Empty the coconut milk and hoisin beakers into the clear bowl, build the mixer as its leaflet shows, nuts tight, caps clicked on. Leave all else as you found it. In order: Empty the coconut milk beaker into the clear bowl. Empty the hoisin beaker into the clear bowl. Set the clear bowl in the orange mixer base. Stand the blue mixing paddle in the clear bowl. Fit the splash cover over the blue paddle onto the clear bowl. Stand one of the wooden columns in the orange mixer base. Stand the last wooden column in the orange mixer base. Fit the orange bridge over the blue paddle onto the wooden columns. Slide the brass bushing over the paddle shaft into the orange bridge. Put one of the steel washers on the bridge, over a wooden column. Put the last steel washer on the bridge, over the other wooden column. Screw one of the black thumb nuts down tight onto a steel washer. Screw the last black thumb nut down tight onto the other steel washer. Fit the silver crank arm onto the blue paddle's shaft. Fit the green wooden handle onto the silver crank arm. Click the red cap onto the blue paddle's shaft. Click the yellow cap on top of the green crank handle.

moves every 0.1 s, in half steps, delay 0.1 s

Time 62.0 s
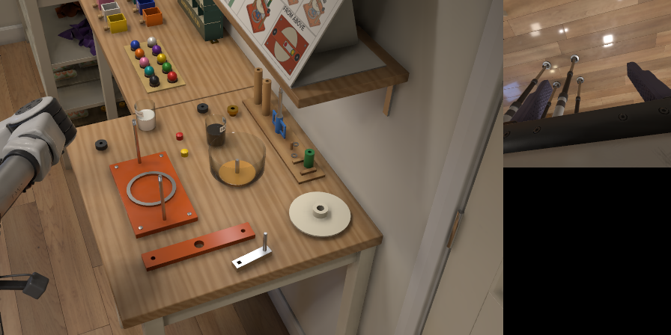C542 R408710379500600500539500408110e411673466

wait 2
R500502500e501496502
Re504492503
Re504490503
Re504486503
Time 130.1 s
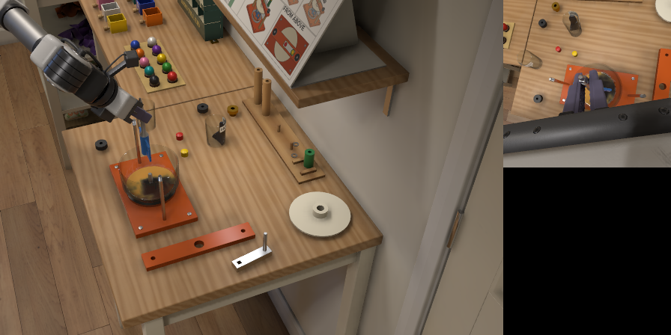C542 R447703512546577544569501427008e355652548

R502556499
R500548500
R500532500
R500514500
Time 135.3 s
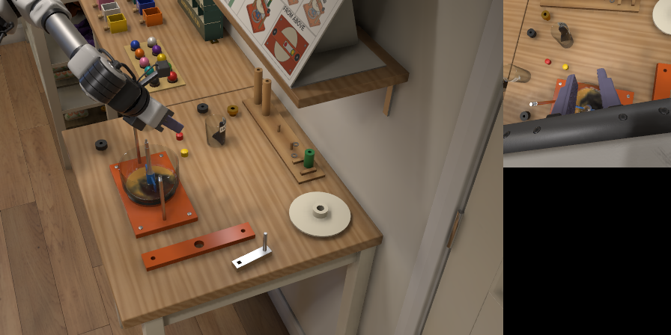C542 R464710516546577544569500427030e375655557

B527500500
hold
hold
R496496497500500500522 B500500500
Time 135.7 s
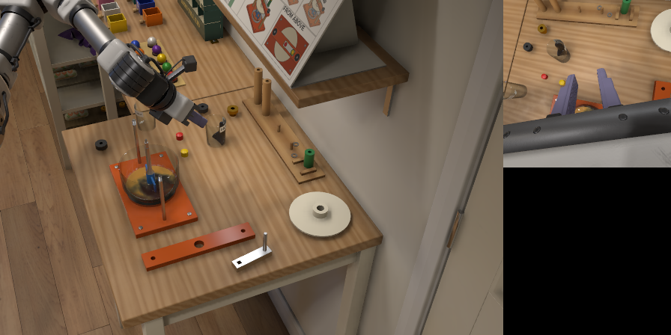C542 R473710520546577544569500427030e387655562

R507506496498494501500
R522520494495486504500
R534530483491476509500
R546536475487466511500
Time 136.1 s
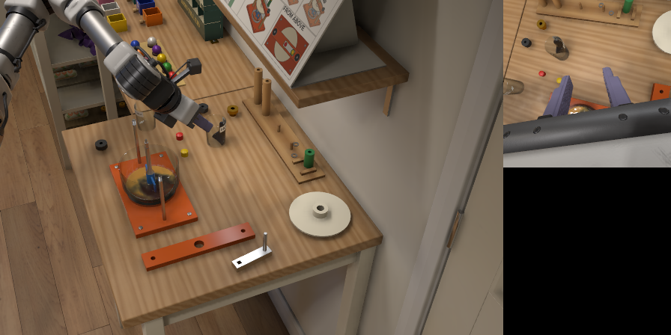C542 R475712518542579545574500432051e391655561

R557548472483460511500
R563554469480456510500
R565552468478454511500
R565552468478454509500
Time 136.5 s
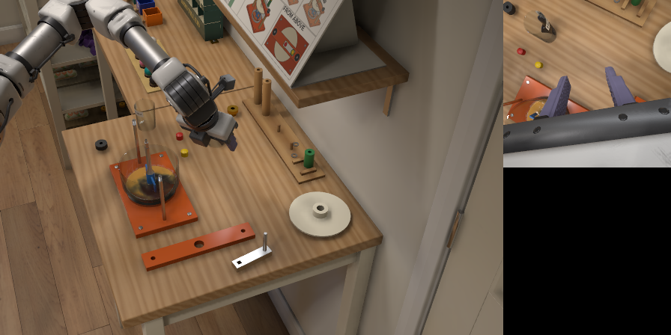C542 R487722512521587544590500457052e413660555

R567556469478452504500
R570556470477452502500e571560459
R576554469474450502500e564562458
R581550469473450500500e561558452
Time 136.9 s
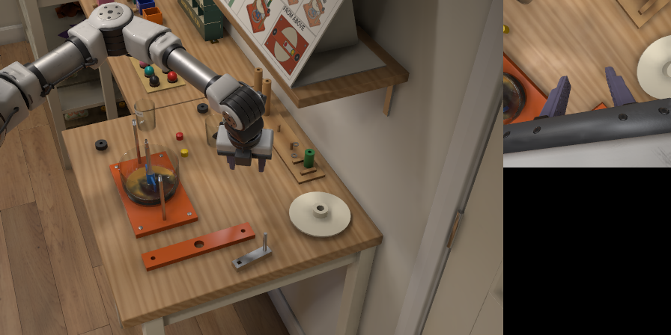C542 R502734506503594533600500492052e430670546

R590544469476450496500
R597536470477452494500
R600528471478454491500
R599522474479456488500
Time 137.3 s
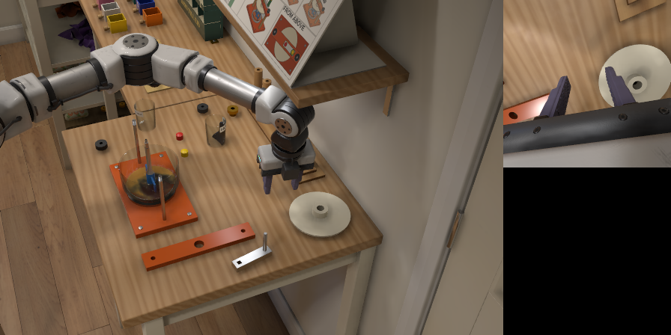C542 R521743499495599515596501528052e443681534

R589516477481462489500
R574512482486468489500
R552506488491478491500
R532504493495488494500
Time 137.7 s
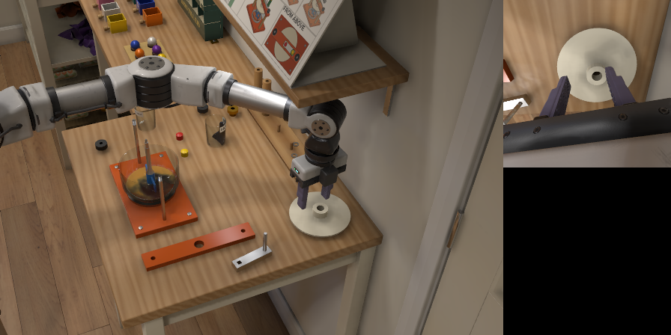C542 R537746494498600502585501552052e452686520

hold
hold
R503498501499500498500
hold
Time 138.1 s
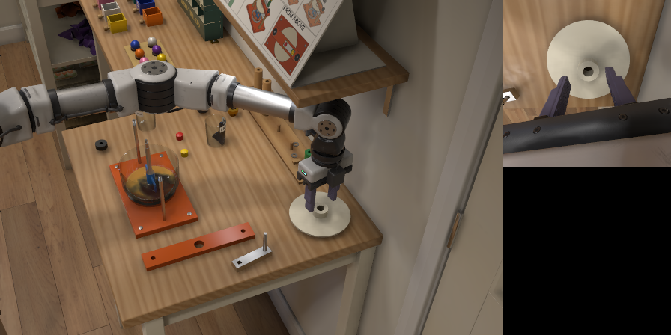C542 R540747493500600500583500555052e453686517

hold
R500506500
R499514503
R499526503
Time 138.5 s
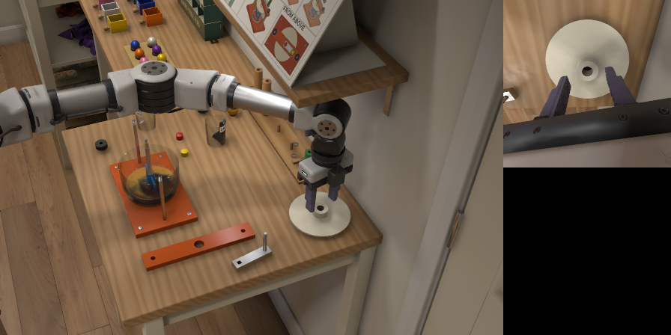C542 R540747493500600500583500555052e453686517

R499530503
R501526502
R501518502500500500460
R500510500500500500460
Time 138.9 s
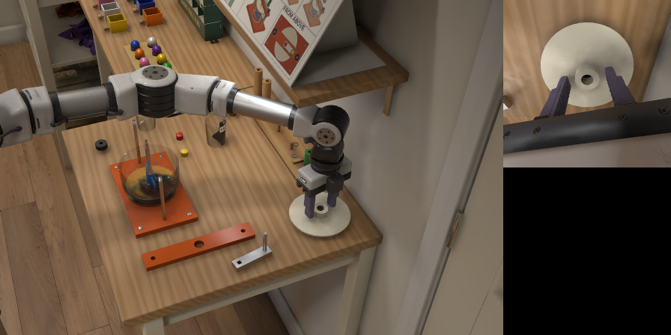C542 R540753494500600500583500555052e453689517

R500504500502500499460
hold
R500500500500500500500
R500500500498500501460
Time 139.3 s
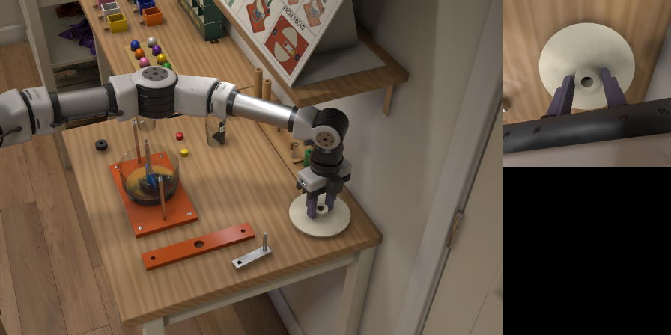C542 R540754494500600500583500555033e453690517

hold
hold
hold
hold
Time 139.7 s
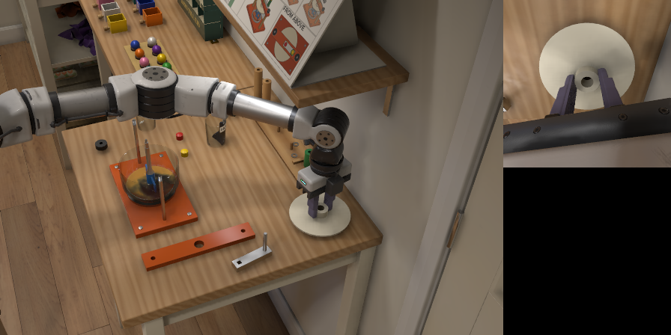C542 R540754494500600500583500555032e453690517

hold
R496490500500500500500
R488478499
R467470501
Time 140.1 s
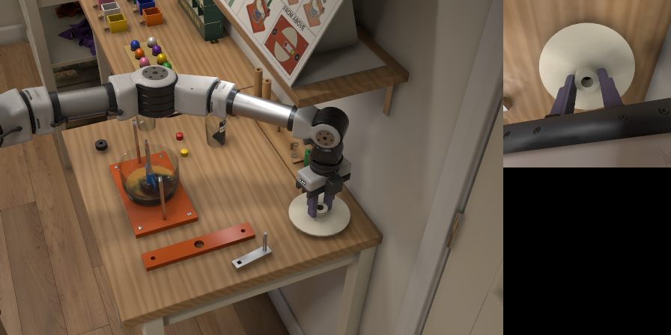C542 R540753494500600500583500555032e453689517

R443470501500498500500
R418472500
R400470500499498503500
R394470501499498503500e432496580
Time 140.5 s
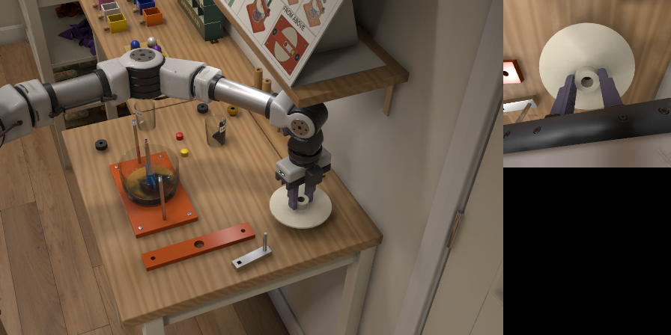C542 R526746494501600500583499556032e446687530

R392468502499496503500e432498571
R394466501499494503500
R395456500499492503500
R401450502501486502500
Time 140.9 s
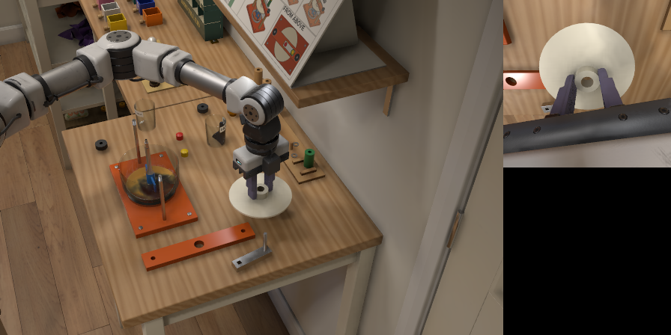C542 R504739494501600500581499559032e432685545

R407440505501480502500
R414430506499474503500
R421422507498468501500e445446529
R423418511498464501500e439426525
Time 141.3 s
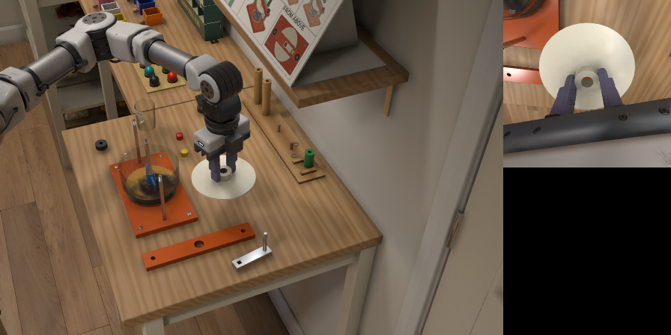C542 R485726496501600500571499571032e419680555

R421422516499462503500
R415434522499462503500
R407450528501464502500
R403470534500468500500
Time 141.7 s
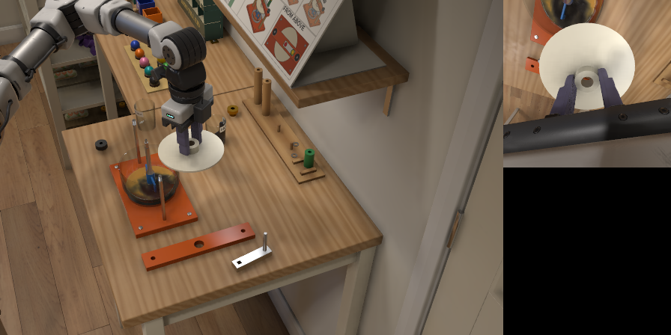C542 R468711500501600500549500587032e405667560

R405486538498472501500e384464519
R417494534499478503500e393466512
R431498527501482502500e416482506
R457504517500488500500
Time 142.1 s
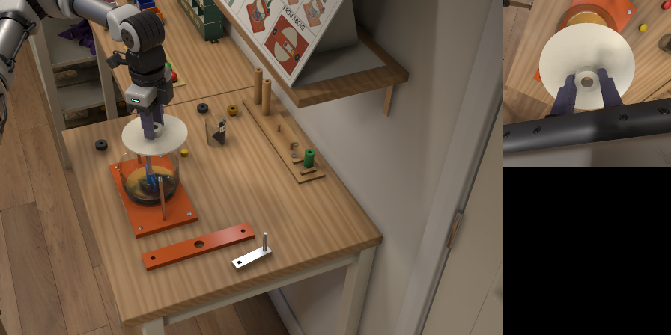C542 R450708507501600500533500595032e383661565

R478508511498494501500
R491504504
hold
hold
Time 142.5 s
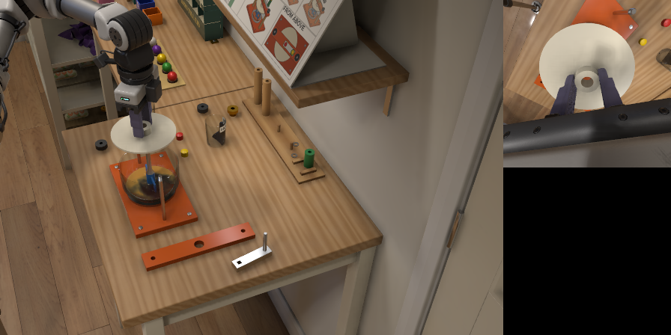C542 R445709509500600500529500596032e375662566

hold
R503504501
R504508503502500499500
R504510505
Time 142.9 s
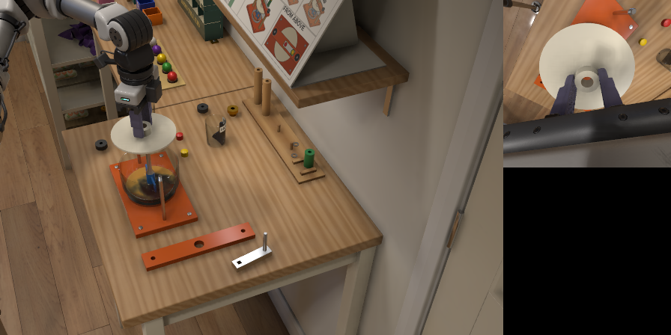C542 R445710509500600500529500596032e375662566

R503510505
R502512504
R500518500
R500530500
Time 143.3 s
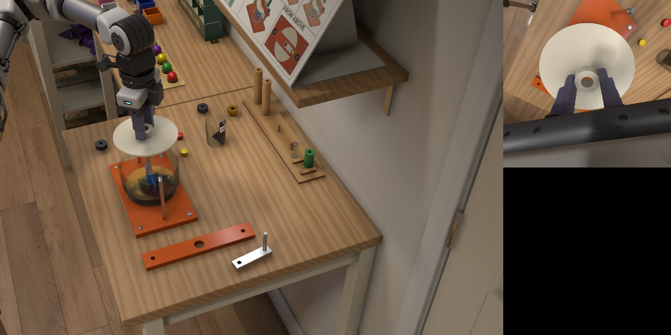C542 R446712510501600500529499596032e375663566

R500544500
R500558500
R500566500
R500556500
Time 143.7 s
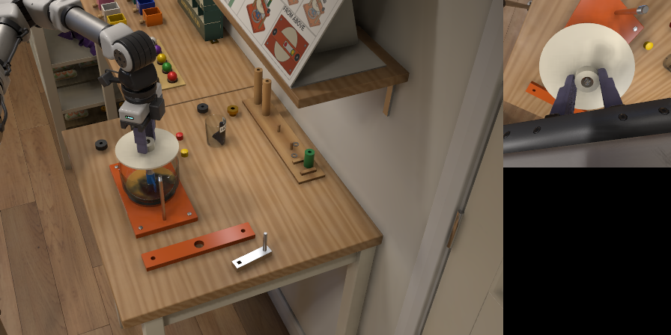C542 R446722510501600500529500596032e376667567

R501540502
R500524500
R500514500501498502500
R500510500
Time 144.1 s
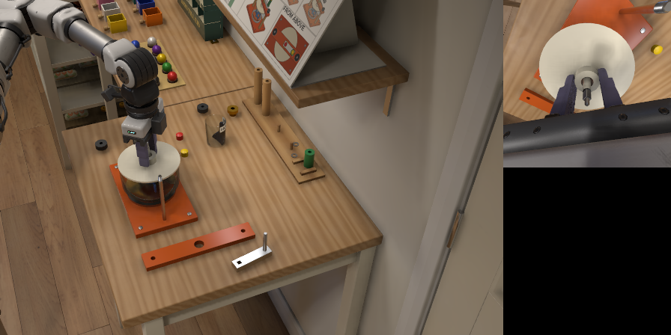C542 R446730510501600500529500596032e376672567

R500506500
R500504500
hold
hold
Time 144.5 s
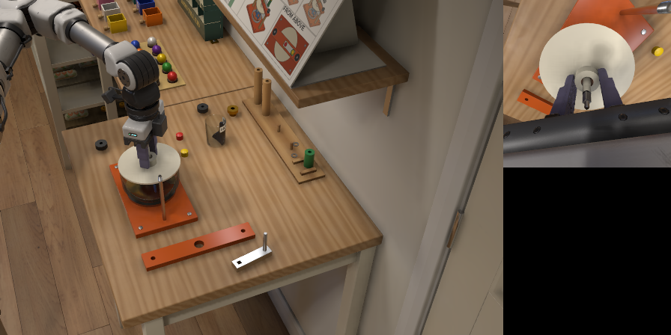C542 R446731510500600501528499596032e377672567

R500502500500502500520
hold
hold
hold
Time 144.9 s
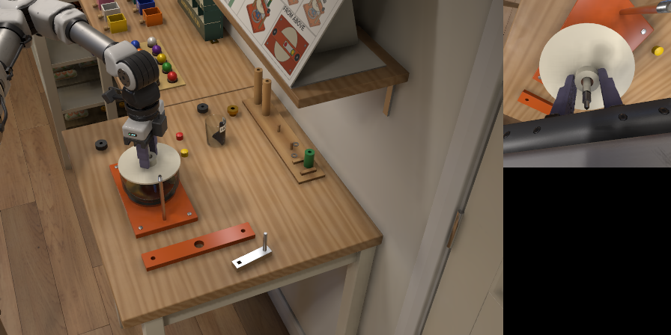C542 R446731510500600501529499596036e376672567

hold
hold
hold
hold
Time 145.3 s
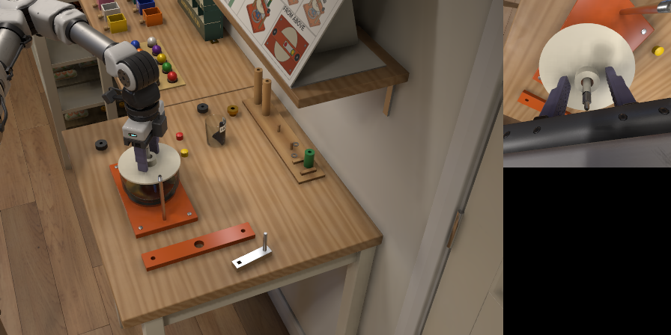C542 R446731510500600501529499596052e376672567

R500488500
R500472500
R500444500
R499426498
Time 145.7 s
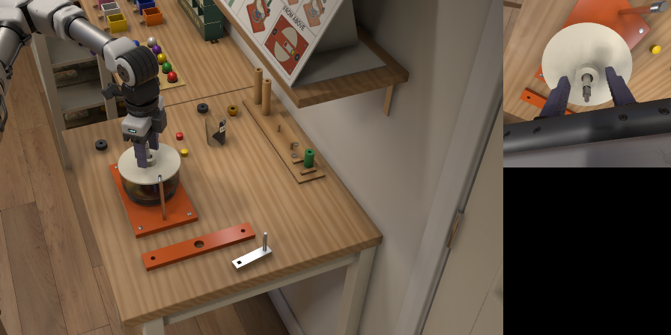C542 R446727510500600501529499596052e376670567

R499422498
R498434501500498500486
R497458512501492502500
R493480528500482504500
